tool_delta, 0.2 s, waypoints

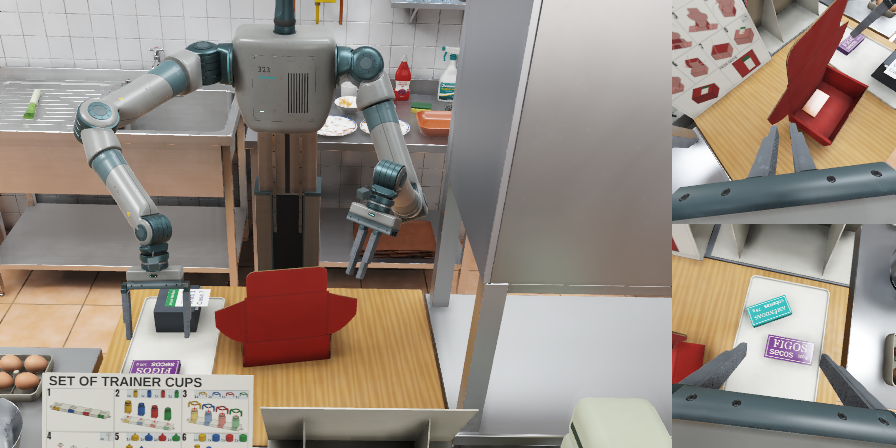R -401 1142 1312, 3 93 -37, -100 1 -7, 128. L 83 1024 1428, -30 85 -44, -82 0 57, 19. Base. Camera 1264, 2 53 85, 100 -3 0

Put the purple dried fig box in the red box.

R499516550498500503500 L499498501501501499500 B500500500
